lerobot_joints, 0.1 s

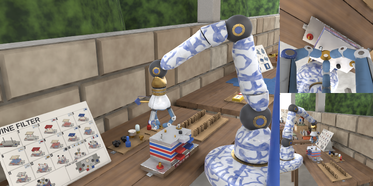R joints -35 7 -11 116 1 57 113, 397 153 173, 1 -1 -100, 1 -100 1, 22, tips 0 -21 132, 16 9 132, -16 9 132. Torso joints 481. Base. Camera -229 998 630, 63 -73 -28, -77 -64 -5
{"j1.pos": -35.3, "j2.pos": 7.4, "j3.pos": -11.4, "j4.pos": 115.9, "j5.pos": 1.2, "j6.pos": 56.7, "j7.pos": 112.7, "grip.pos": 15, "thumb_x.pos": 0.0, "thumb_y.pos": -20.5, "thumb_z.pos": 131.9, "index_x.pos": 15.5, "index_y.pos": 8.5, "index_z.pos": 131.8, "middle_x.pos": -15.6, "middle_y.pos": 9.0, "middle_z.pos": 132.1, "t1.pos": 480.6, "forward.pos": 0.0, "left.pos": 0.0, "turn_left.pos": 0.0}

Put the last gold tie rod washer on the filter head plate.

{"j1.pos": -36.4, "j2.pos": 7.7, "j3.pos": -10.5, "j4.pos": 118.1, "j5.pos": 1.5, "j6.pos": 54.4, "j7.pos": 114.5, "grip.pos": 5, "thumb_x.pos": 0.0, "thumb_y.pos": -18.1, "thumb_z.pos": 131.3, "index_x.pos": 11.9, "index_y.pos": 7.1, "index_z.pos": 130.3, "middle_x.pos": -12.1, "middle_y.pos": 7.6, "middle_z.pos": 130.3, "t1.pos": 480.6, "forward.pos": -0.1, "left.pos": 0.1, "turn_left.pos": 0.0}
